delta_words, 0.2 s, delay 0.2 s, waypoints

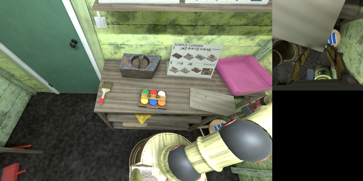R 777 896 285, 0 100 1, 99 0 12, 71. Base. Head 2 60. Camera 1720, 0 86 50, 100 0 0

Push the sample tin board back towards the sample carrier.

R left 4 away 6 ccw 1 close 1 B500500500
